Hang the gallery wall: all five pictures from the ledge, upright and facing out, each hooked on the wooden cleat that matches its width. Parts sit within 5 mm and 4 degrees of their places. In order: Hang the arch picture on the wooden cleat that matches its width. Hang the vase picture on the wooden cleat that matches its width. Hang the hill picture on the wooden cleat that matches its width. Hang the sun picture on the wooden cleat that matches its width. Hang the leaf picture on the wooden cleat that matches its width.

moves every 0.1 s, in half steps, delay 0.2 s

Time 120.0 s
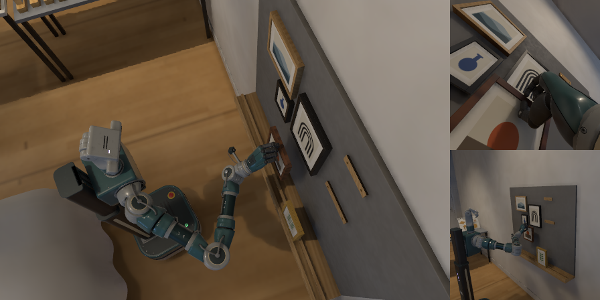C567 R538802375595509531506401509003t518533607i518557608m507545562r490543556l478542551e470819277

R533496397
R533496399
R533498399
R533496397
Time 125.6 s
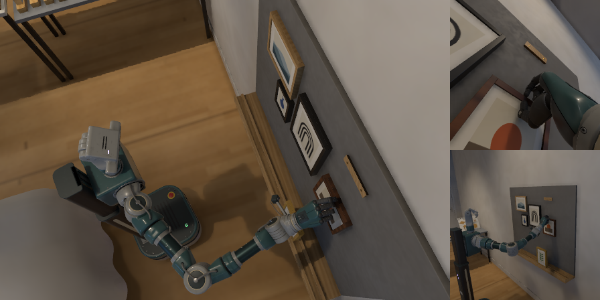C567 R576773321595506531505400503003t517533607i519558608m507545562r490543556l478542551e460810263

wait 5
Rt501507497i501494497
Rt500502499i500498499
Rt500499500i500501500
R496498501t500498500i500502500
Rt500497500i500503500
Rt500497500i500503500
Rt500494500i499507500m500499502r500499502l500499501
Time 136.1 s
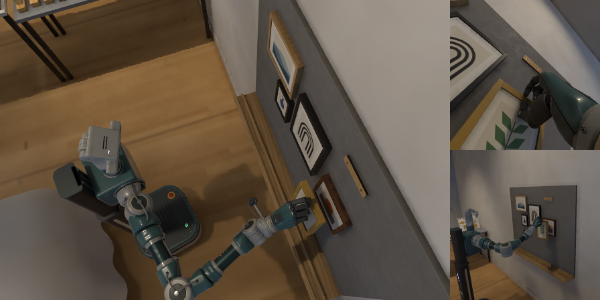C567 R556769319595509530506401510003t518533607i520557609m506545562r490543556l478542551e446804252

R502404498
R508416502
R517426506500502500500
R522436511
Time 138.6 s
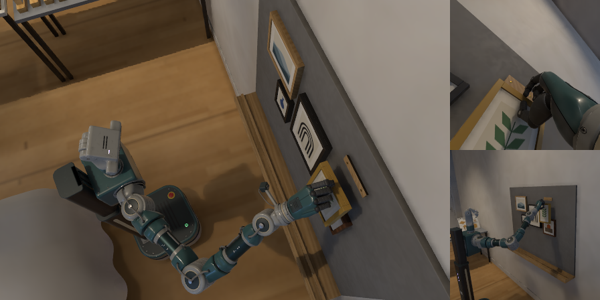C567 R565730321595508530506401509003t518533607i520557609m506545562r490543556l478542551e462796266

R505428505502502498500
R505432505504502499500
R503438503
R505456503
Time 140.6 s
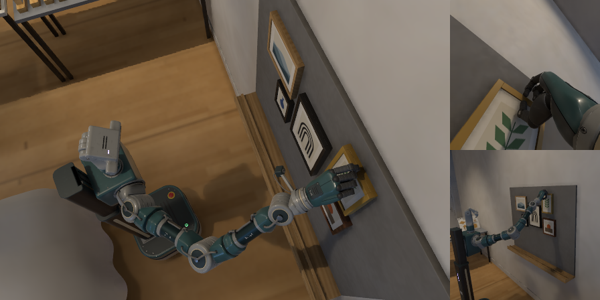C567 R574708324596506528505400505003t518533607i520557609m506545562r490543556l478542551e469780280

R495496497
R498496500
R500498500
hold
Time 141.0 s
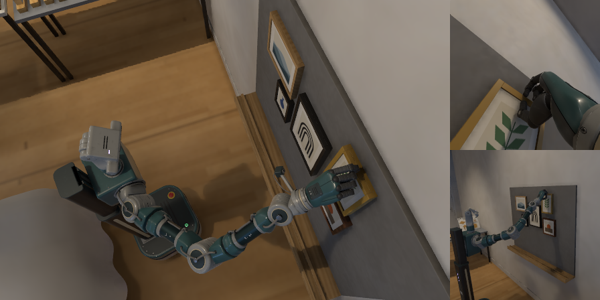C567 R574708323596507528505400505003t519533607i520557609m506545562r490543556l478542551e468779279

hold
R496498499
R493498496
hold
R495498497
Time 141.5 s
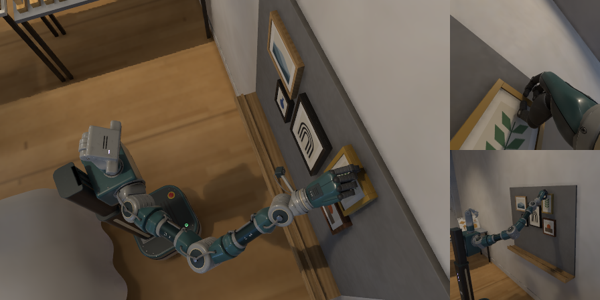C567 R574708323596507528505400506003t519533607i520557609m506545562r490543556l478542551e468779279

R498496498
R500498498
hold
hold
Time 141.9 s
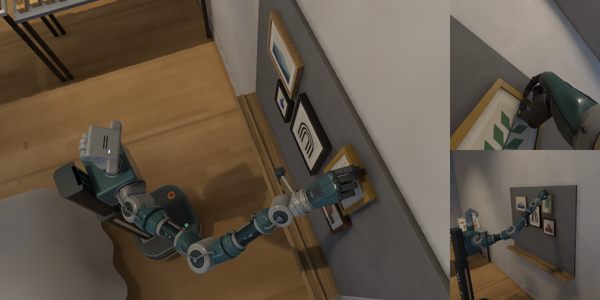C567 R575708323596507529505400505003t520533607i520557609m506545562r490543556l478542551e468779279

R498504498
R498510498
R498516500
R498518502
R498518502
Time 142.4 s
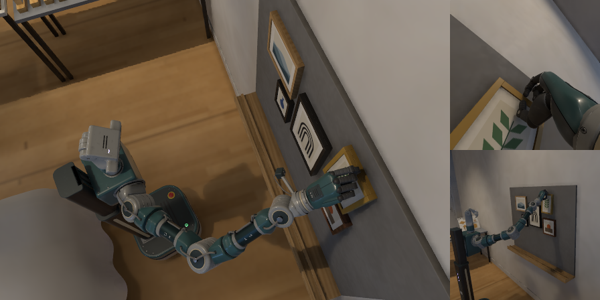C567 R575709323596506528505400505004t520533607i520557609m506545562r490543556l478542551e468781279

R498514500
R498508498t500510493i500492495
hold
hold
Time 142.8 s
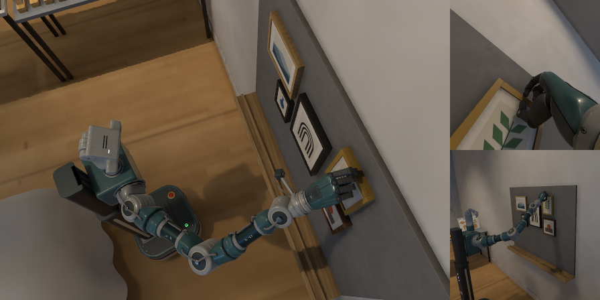C567 R574712323596506529505400505003t520533607i520557609m506545562r490543556l478542551e469784278

R499504496
R496498501500500500500
hold
hold
hold
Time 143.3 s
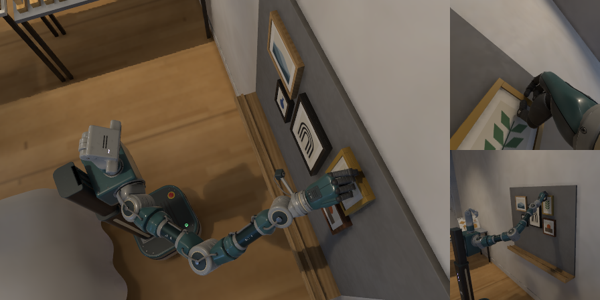C567 R575712323596506529505400506003t520534606i518558609m506545562r490543556l478542551e469784278

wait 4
Rt500508496i502491496
R496498501t500504498i501495498
Rt500500499i499500500
Rt500499500i500501500
Rt500498500i500502500
Rt500497501i500503500
R495498503t500496500i499504500
Rt499493501i499509499m500499505r500499502l500499501
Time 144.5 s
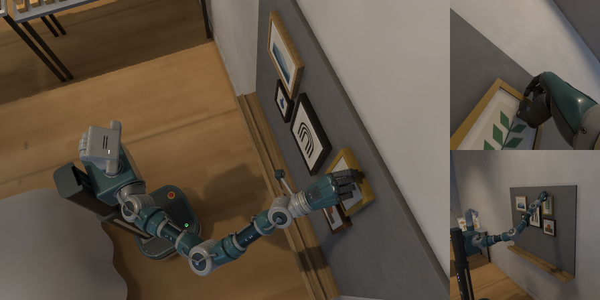C567 R575712323596506529505400505007t520531607i518560609m506545562r490543556l478542551e469784278

Rt498496500i499507499m500499506r500498506l501498505
Rm500500506r500499505l500498504
Rm500500506r500499503l500499505
Rm500499505r500500502l500499504
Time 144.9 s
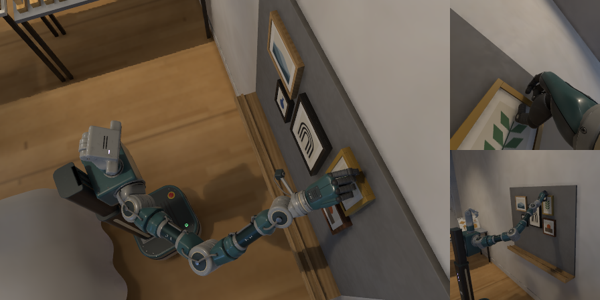C567 R575712323596506529505400505016t518526607i517568608m506544568r490541561l479540554e469784278

Rt499500500m500499504r500500502l501499504
Rr500500502l501500502
Rr500500502
Rr500500502l500500501
R490500498t499494500i499506500r500500502
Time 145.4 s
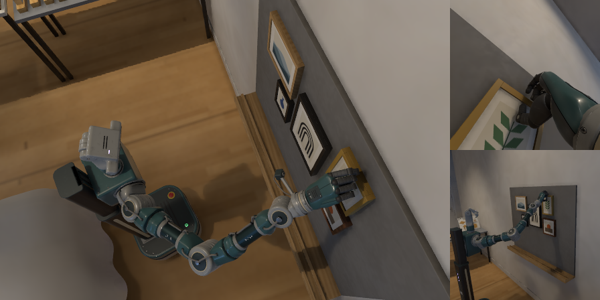C567 R575712323596506529505400505015t517526607i517568608m506543574r490541564l479539559e469783278

R481504492t498489501i498511501
R464508486t497485509i498515509r500499501
R447510480t499486514i499516517
R427514478t502486514i500514514
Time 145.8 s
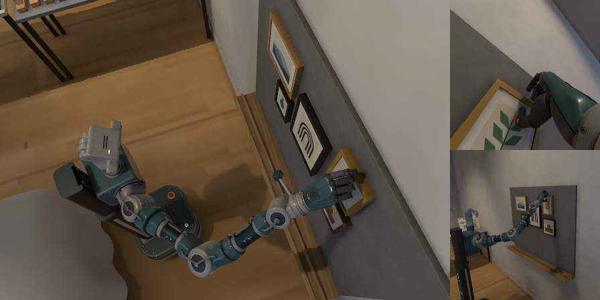C567 R571713322596506529505400505032t515515610i515580612m506543574r490540566l479539560e467785275

R414520473t502490508
R406524471
R404526470t499498501
R408526473t500499500
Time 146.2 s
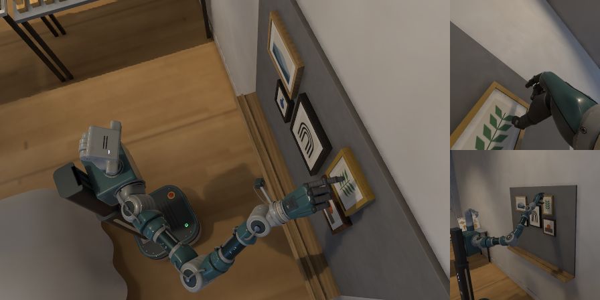C567 R555717316596506528505400505053t517500624i515594626m506543574r490540566l479539560e458793263

R417522475t499499500
R436516484
R457512490t499500500
R476506497
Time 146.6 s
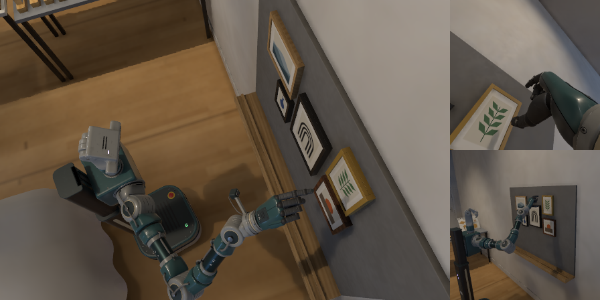C567 R538722311596506528505400505055t516499624i515594626m506543574r490540566l479539560e448800253

hold
hold
R496498501
hold
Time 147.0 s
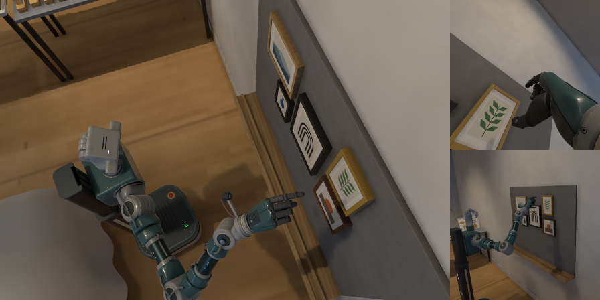C567 R536723310596506529505400505054t515499624i515594626m506543574r490540566l479539560e446801252

hold
hold
hold
hold
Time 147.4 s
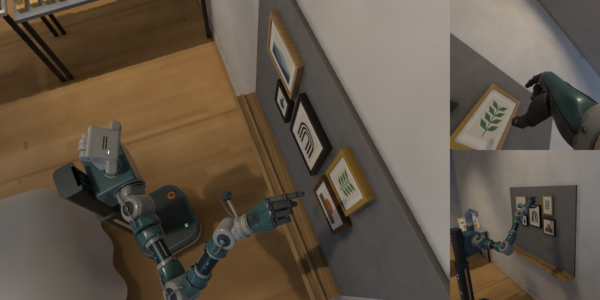C567 R536723310596506529505400505054t515499624i515594626m506543574r490540566l479539560e446801252

hold
hold
hold
hold
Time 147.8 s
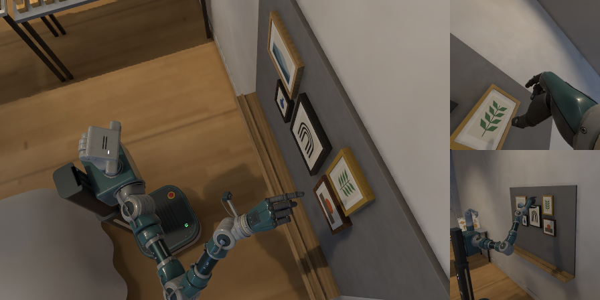C567 R536723310596506529505400505054t515499624i515594626m506543574r490540566l479539560e446801252

done
